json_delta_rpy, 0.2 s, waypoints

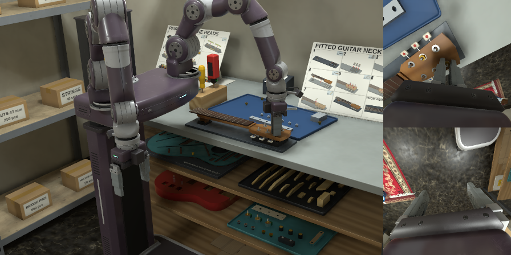R 301 -338 86, 0 0 -100, 0 100 0, 94. L 424 261 65, 1 0 -100, 73 -69 1, 13. Base. Camera 1237 -1153 767, -60 70 -39, 77 64 -5

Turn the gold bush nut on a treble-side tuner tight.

{"right": {"position": {"x": 0.1, "y": 0.1, "z": 0.0}, "rotation": {"roll": 0.0, "pitch": -0.1, "yaw": 0.0}}, "left": {"position": {"x": 0.0, "y": 0.0, "z": 0.4}, "rotation": {"roll": 0.0, "pitch": 0.0, "yaw": -4.4}, "grip": 0.04}, "base": {"forward": -0.3, "left": 0.0, "turn_left": 0.0}}
